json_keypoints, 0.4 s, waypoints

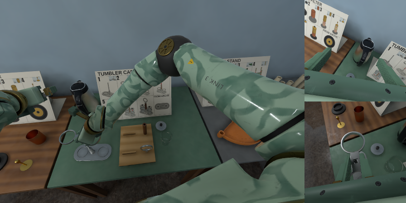R 456 156 963, 30 65 -70, 91 -42 1, 21. L 552 225 1146, 84 4 -54, 6 -100 1, 110. Base. Camera 111 -31 1463, 61 -25 -75, -38 -92 0
{"right": {"points": [420.0, 78.0, 1046.5, 437.8, 164.6, 962.8, 475.1, 147.4, 963.1]}, "left": {"points": [451.5, 219.3, 1211.6, 555.9, 159.7, 1147.0, 548.4, 289.5, 1145.9]}, "base": [0.0, 0.0, 0.000]}

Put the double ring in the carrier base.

{"right": {"points": [418.6, 80.8, 996.2, 446.8, 161.5, 911.4, 464.8, 152.9, 911.6]}, "left": {"points": [451.3, 220.2, 1211.5, 555.7, 160.5, 1147.0, 548.2, 290.3, 1145.8]}, "base": [0.1, -0.2, 0.000]}
